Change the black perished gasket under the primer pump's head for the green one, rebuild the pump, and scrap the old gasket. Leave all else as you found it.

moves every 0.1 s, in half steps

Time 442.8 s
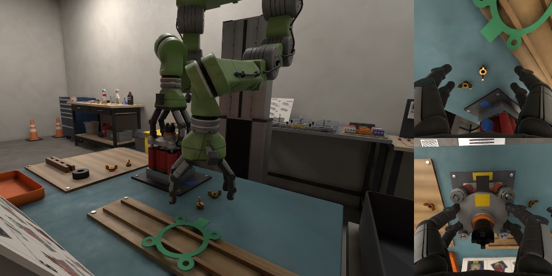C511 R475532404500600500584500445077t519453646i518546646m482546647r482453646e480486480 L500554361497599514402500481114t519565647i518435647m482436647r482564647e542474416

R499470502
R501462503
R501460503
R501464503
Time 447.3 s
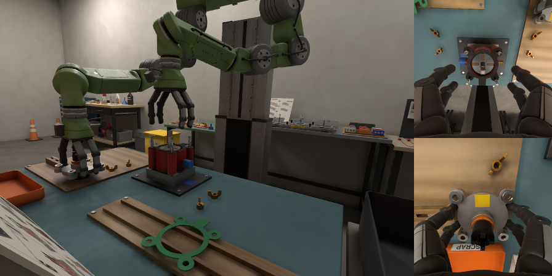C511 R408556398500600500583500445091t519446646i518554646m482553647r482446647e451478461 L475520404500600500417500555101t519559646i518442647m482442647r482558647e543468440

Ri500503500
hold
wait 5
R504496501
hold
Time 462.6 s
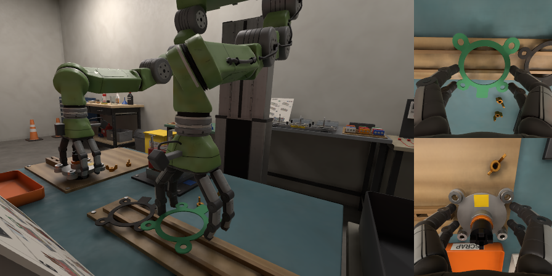C511 R408555398500600500583500445096t519444646i518556646m482556647r482444647e451478461 L496552334500600500417500556088t519555647i518450647m482442647r482558647e534467398

L501498503
L500496506
L498484520500498500500
L494468538
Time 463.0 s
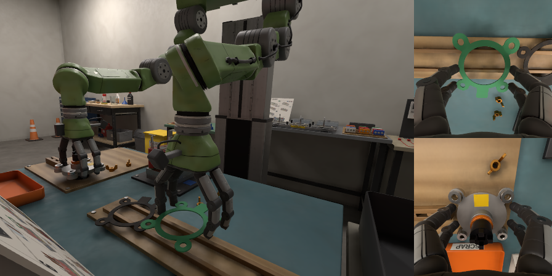C511 R408555398500600500583500445096t519444646i518556646m482556647r482444647e451478461 L496551335500600500417500556088t519555647i518450647m482442647r482558647e534468400

L489448560500498500500
L483436577500498500500
L481428584500496500500
L480426586
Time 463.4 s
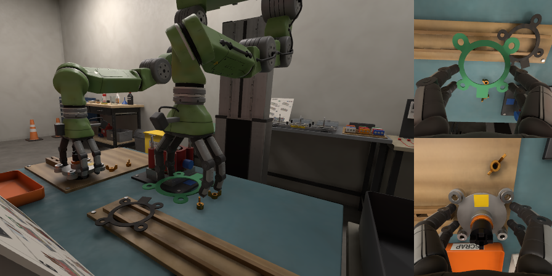C511 R408555398500600500583500445096t519444646i518556646m482556647r482444647e451478461 L493539349499600499416500554088t519555647i518450647m482442647r482558647e538469413

L480428588502496501500
L479432590502496501500
L478440594
L478448600502498501500
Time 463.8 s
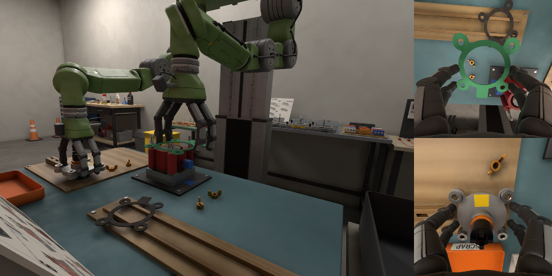C511 R408555398500600500583500445096t519444646i518556646m482556647r482444647e451478461 L488525368499600498415500552088t519555647i518450647m482442647r482558647e541468426

L476462606
L475476610
L474488611
L475496610
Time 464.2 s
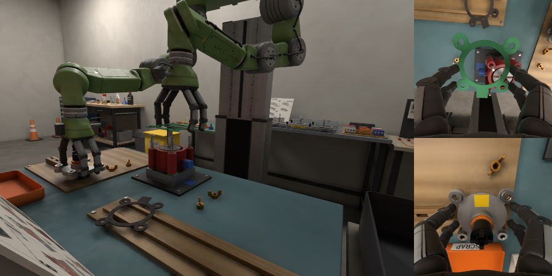C511 R408555398500600500583500445096t519444646i518556646m482556647r482444647e451478461 L483519390498600498414499552088t519555647i518450647m482442647r482558647e545467437

L478500600
L481506582
L488520557
L496536532
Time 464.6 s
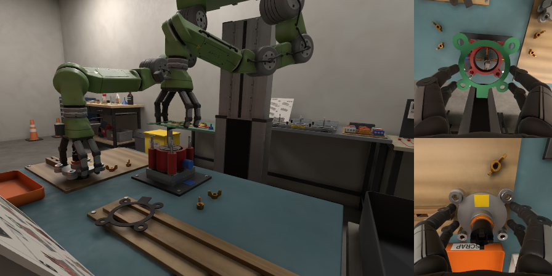C511 R408555398500600500583500445096t519444646i518556646m482556647r482444647e451478460 L479520407499600499414500552088t519555647i518450647m482442647r482558647e548470442

L499542515
L501538504
L502524501
hold
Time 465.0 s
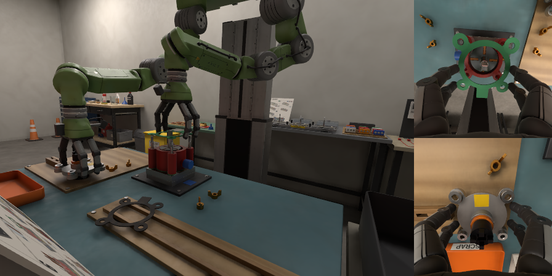C511 R408555398500600500583500445096t519444646i518556646m482556647r482444647e451478460 L478528409499600499414499552088t519555647i518450647m482442647r482558647e548473443

hold
hold
L501500503
hold
L502502501
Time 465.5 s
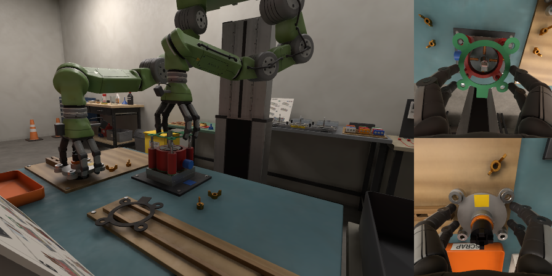C511 R408555398500600500583500445096t519444646i518556646m482556647r482444647e451478461 L478528409499600499414499552088t519555647i518450647m482442647r482558647e548473443

hold
hold
L502500501
L504502501
hold
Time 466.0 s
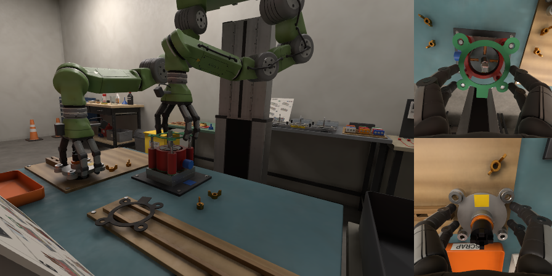C511 R408555398500600500583500445096t519444646i518556646m482556647r482444647e451478461 L479529409499600499414499552088t519555647i518450647m482442647r482558647e549474443

L501502503
L501502503
L502502501
hold
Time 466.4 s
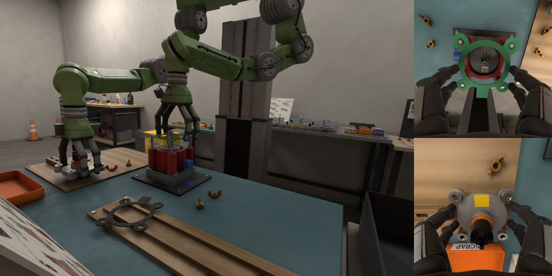C511 R408555398500600500583500445096t519444646i518556646m482556647r482444647e451478461 L478530409499600499414499552088t519555647i518450647m482442647r482558647e549474443

hold
hold
L501512503
L501526503
L502532501
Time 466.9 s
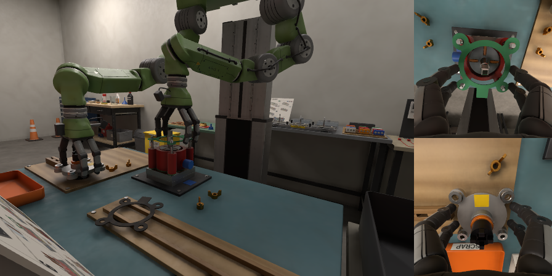C511 R408555398500600500583500445096t519444646i518556646m482556647r482444647e451478461 L478532409499600500414499552088t519555647i518450647m482442647r482558647e549475443

L502530501
L502524501
L502516501t500498500i500504500r500496501
L504508501t500499500i500501500m500501500r500499500
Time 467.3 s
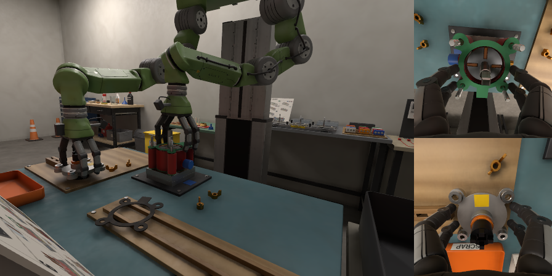C511 R408555398500600500583500445096t519444646i518556646m482556647r482444647e451478461 L478538409499600499414499552088t519554647i518450647m482442647r482558647e549477443

Lt500501500i500499500m500499500r500501500
L501500503t500502500i500499500r500501500
Lt500503500i500498500m500498500r500502500
Lt500503500i500497500m500497500r500502500
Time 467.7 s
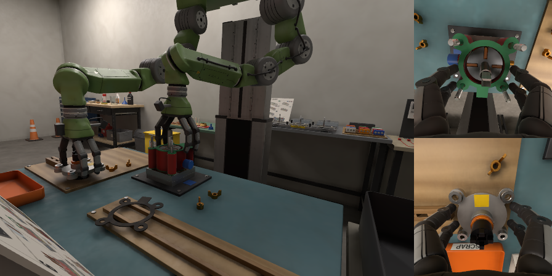C511 R408555398500600500583500445096t519444646i518556646m482556647r482444647e451478461 L478538409499600499414499552092t519557647i518448647m482440647r482561646e549477443

Lt500506500i500493500m500494500r500505500
Lt500506500i500489500
Lm500498500r500501500
Lm500501500
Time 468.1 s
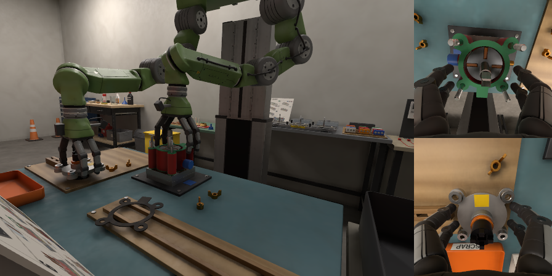C511 R408555398500600500583500445096t519444646i518556646m482556647r482444647e451478461 L478538409499600499414499552110t519563647i518438647m482435647r482564647e549477443

Lr500499500
hold
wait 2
R499500502t500507500i500495500m500495500r500505500 L502478501
R499502502m500490500 L502454501t500497500i500502500m500502500r500497500
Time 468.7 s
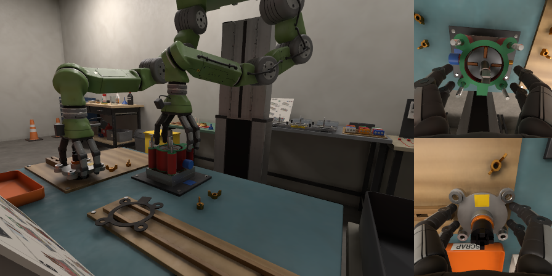C511 R408556398500600500583500445091t519447646i518554646m482554647r482446646e451478460 L478535409498600499414499552110t519563647i518437647m482436647r482563647e549477443

R499502502i500495500m500495500r500505500 L502430501t500492500i500508500m500508500r500491500
R501500503t500501500i500494500m500495500r500505500 L504420499498498499500t500489500i500512500m500511500r500488500
Rm500500499r500505500 L512430483501492498500t500491500i500511500m500511500r500488500e490478491
Rt500501500i500496500r500505500 L523450461503484499500t500494500i500511500m500511500r500488500e489490484
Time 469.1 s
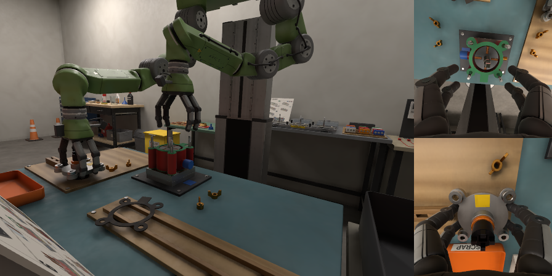C511 R408556398500600500583500445083t519450646i518549646m482549646r482451646e451478460 L480521406499600499412499548087t519552647i518449647m482448647r482550647e548472443

Rt500503500i500499500r500501500 L536476436507476498500t500496500i500512500m500511500r500488500e491496476
Rt500501500m500498500r500501500 L545494420507470498500t500495500i500512500m500512500r500488500
Rt500505500i500490500m500490500r500509500 L550502411507466498500t500493500i500512500m500512500r500488500
Rt500510500i500481499m500481500r500518499 L550504411507466498500t500492500i500512500m500512500r500488500
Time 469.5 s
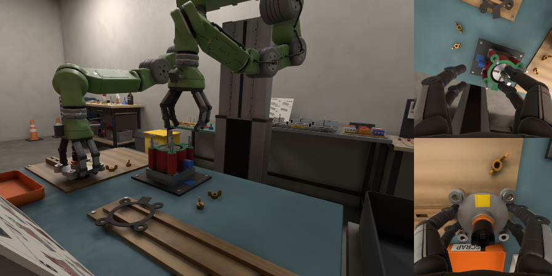C511 R408556398500600500583500445081t519451646i518548646m482548646r482452646e451478460 L489519389499600505404498527066t519545647i518463647m482462647r482536647e547471437

R501494503t500515499i500476498m500476498r500524498 L546514416505466497500t500491500i500512500m500512500r500488500
R501488503m500478498 L541528425505466497500t500491500i500512500m500512500r500488500
R501470503 L534550433505470497500t500488500i500512500m500512500r500488500
R504448501 L526570441504474499500t500488500i500513500m500513500r500488500
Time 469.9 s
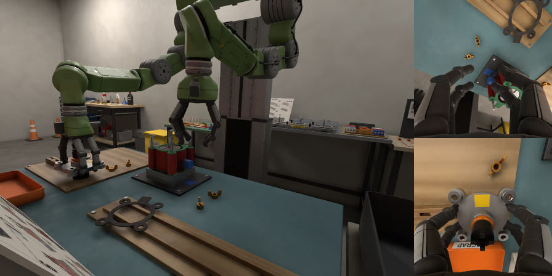C511 R408553398500600500583500445079t519452646i518547646m482546646r482452646e451478461 L497527373499599510400499504039t519532647i518477647m482476647r482522647e546472429

R512428502 L518586451503476499500t500487500i500507500m500512500r500495500
R528414503i500479498m500480498r500523498 L515592461503476499500t500487500i500506500m500506500r500495500
R547412505 L511590466503478499500t500490500i500502500r500499500
R561420505t499512500i500481499m500481499r500521499 L510582470502480501500t500496499i500509498m500508498r500491498
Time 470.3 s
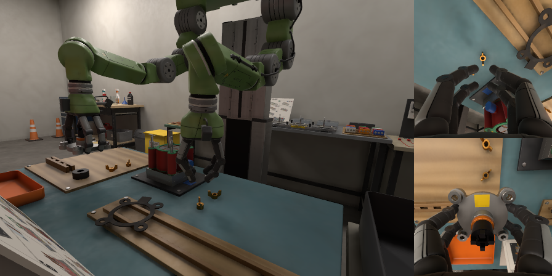C511 R415537399500600500583500445079t519452646i518547646m482546646r482452646e455477464 L499546364499599514401500487017t519518647i518484647m482484647r482517647e544479421

R571426507m500482499r500520499 L507564477500484500500t500497500i500502500m500502500r500498500
R573430507i500482499m500483499 L505544485499488502500t500496499i500504499m500504499r500497499
R579440509t500513499i500480498m500481498r500522498 L502522494t500491497i500509496m500509496r500492497
R585450509t500514499i500479498m500479498r500523498 Lt500498500i500501500m500501500r500499500
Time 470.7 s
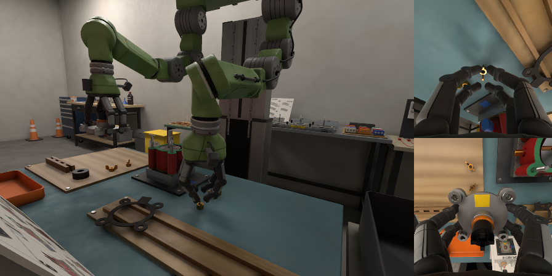C511 R430524400500600500583500445079t519452647i518547647m482547646r482452647e463475469 L500555361497599514402500480003t519511645i518492644m482492644r482509645e543481417

R589462510i500478498 Li500496501m500496501r500503501
R587472510 L501498503498500499500r500505502
R589484510
R590492508
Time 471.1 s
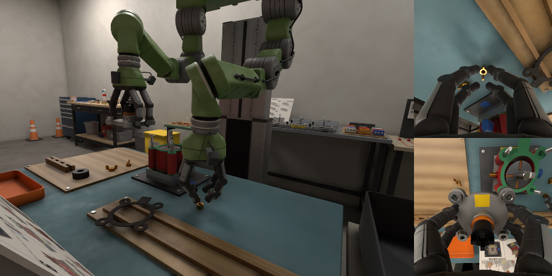C511 R449520402500600500583500445079t519452647i518547647m482547646r482452647e471476473 L500554361497599514402500480011t519514647i518487646m482487646r482513646e543481417

R590498508e530502518
R589498510e528502518
R587498512e526504517
R583498510e523506512
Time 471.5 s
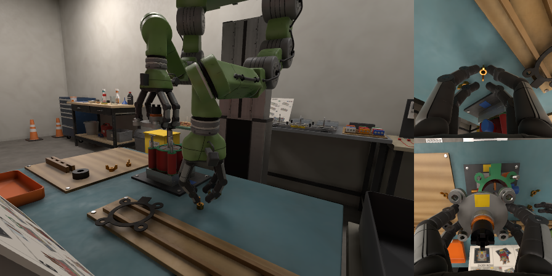C511 R467520403500600500583500445079t519452647i518547647m482547646r482452647e477477477 L500555361497599514402500480011t519514647i518486646m482486646r482514646e543481417

R567496507e516504508
R546498507e511502504
R522496503
hold
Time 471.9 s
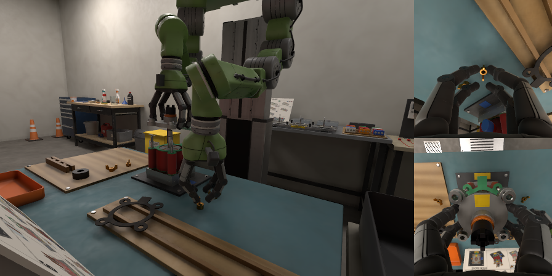C511 R475520404500600500583500445079t519452647i518547647m482547646r482452647e480478479 L500555361497599514402500480011t519514647i518486646m482486646r482514646e543481417

hold
hold
R501496504
hold
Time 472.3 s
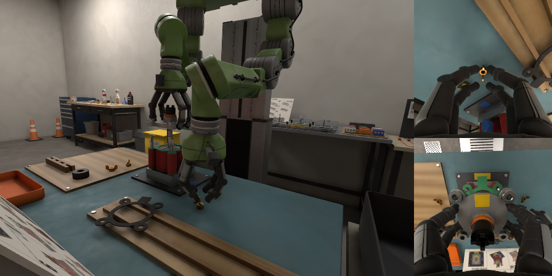C511 R475520404500600500583500445079t519452647i518547647m482547646r482452647e480478479 L500555361497599514402500480011t519514647i518486646m482486646r482514646e543481417

hold
hold
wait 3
R499504502
R499512502
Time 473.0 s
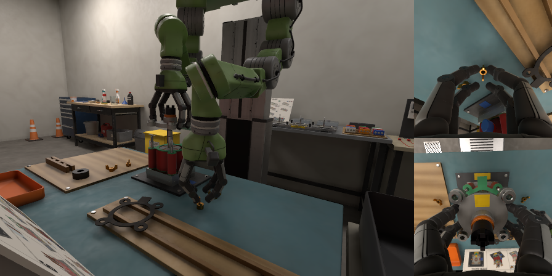C511 R475521404500600500583500445079t519452647i518547647m482547646r482452647e480478479 L500555361497599514402500480011t519514647i518486646m482486646r482514646e543481417

R499520502
R501522503
R501522503
R501518503
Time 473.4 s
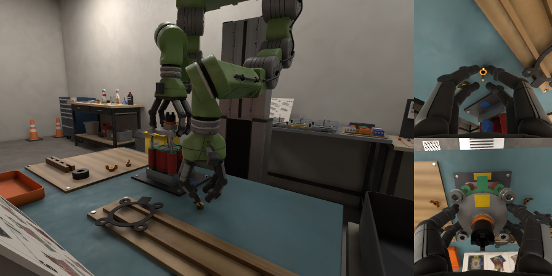C511 R475526404500600500583500445079t519452647i518547647m482547646r482452647e480481479 L500555361497599514402500480011t519514647i518486646m482486646r482514646e543481417

R501514503
R501510503
hold
hold
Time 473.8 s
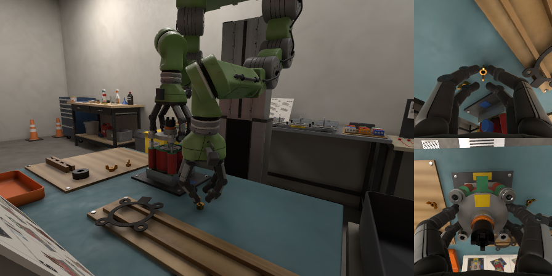C511 R475529404500600500583500445079t519452647i518547647m482547646r482452647e480482480 L500555361497599514402500480011t519514647i518486646m482486646r482514646e543481417

hold
hold
R499504502
R499512502
R499516502
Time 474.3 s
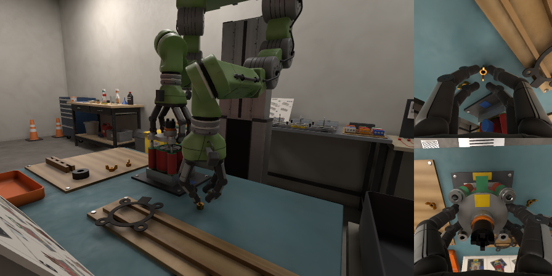C511 R475531404500600500583500445079t519452647i518547647m482547646r482452647e480483480 L500555361497599514402500480011t519514647i518486646m482486646r482514646e543481417

R500516500
R501518503
R501518503
R501514503
